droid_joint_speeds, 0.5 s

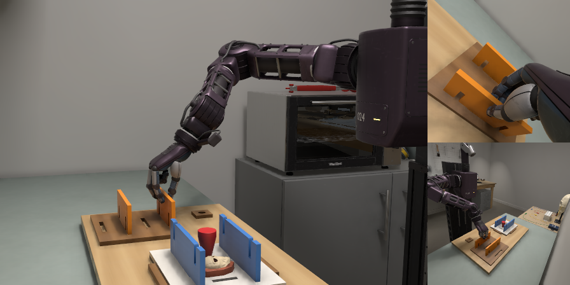R joints 99 49 -124 115 41 -50 83, 508 -159 85, 0 0 -100, 99 11 0, 4, tips 13 32 106, 20 49 106, 6 49 106, -8 34 55, -18 33 49. Torso joints 635. Base. Camera 637 905 356, -21 -97 -14, -98 22 0

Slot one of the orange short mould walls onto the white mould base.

[0.18, 0.02, -0.01, 0.06, 0.19, -0.04, -0.09, 1.00, 0.000, 0.000, 0.000, 0.000, 0.000, 0.000, 0.000, 0.000, 0.000, 0.000, 0.000, -0.008, 0.001, -0.002, -0.005, -0.001, 0.000, 0.000, 0.000]
